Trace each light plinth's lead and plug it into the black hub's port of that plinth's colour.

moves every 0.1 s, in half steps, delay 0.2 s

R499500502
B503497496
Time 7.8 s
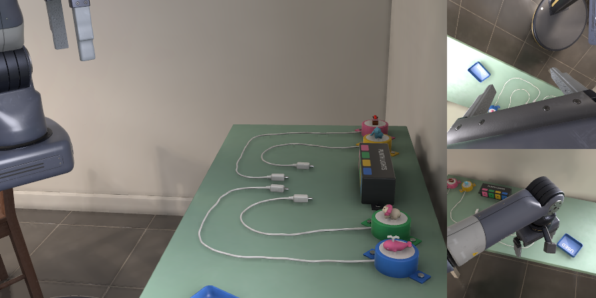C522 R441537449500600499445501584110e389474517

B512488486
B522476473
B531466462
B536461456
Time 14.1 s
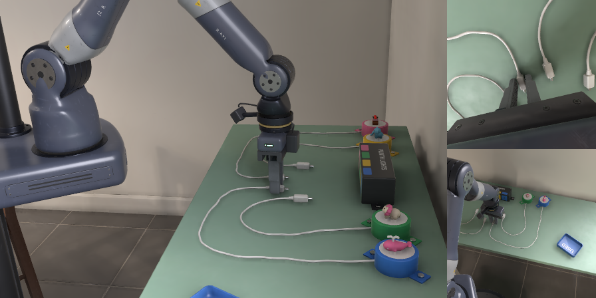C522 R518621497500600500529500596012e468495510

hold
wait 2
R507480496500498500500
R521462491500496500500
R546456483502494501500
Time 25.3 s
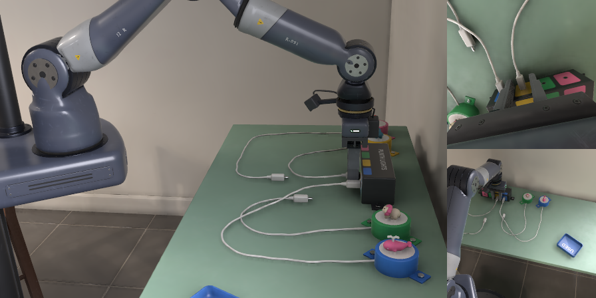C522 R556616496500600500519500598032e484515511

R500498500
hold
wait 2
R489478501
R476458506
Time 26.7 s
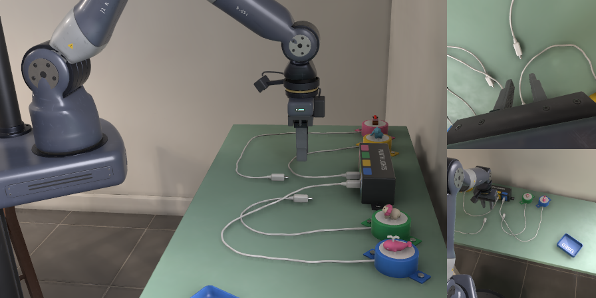C522 R528608507501600500518500598032e465490518

R480504507
R492500500502500501500
hold
hold
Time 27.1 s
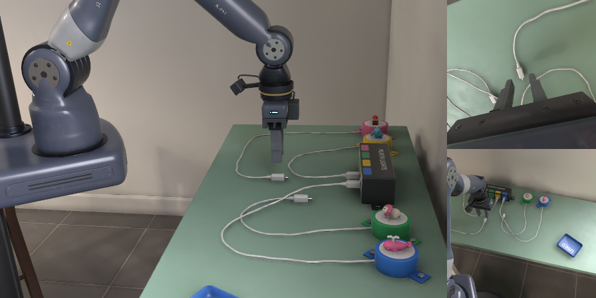C522 R520610510500600499517501599032e463488519

R500518500
R499536498
R499542498500498500500
R499538498
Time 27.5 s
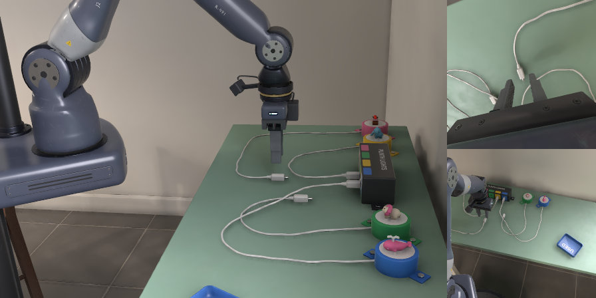C522 R520614510500600500517500599032e465490518

R498532499
R498522499
R500510500
hold
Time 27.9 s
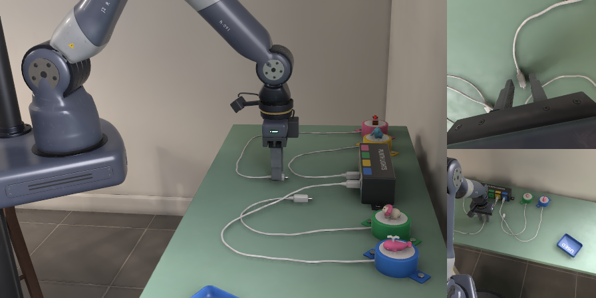C522 R520621510500600500516500599032e469494517

hold
R498498501500500500468
hold
hold
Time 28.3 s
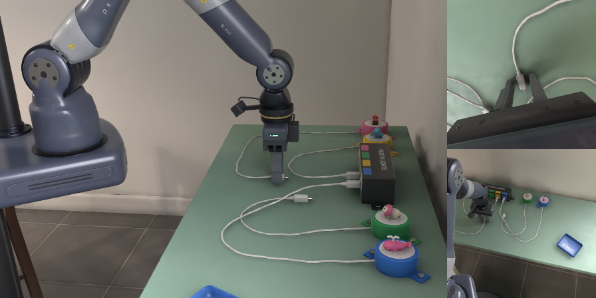C522 R520621510500600500516500599030e469494517

hold
hold
hold
hold
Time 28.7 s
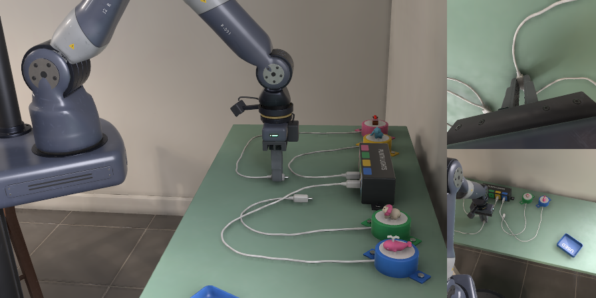C522 R520621510500600500516500599012e469494517

hold
R506480502
R515458504
R535440509500502500500
R556436515
R576454524
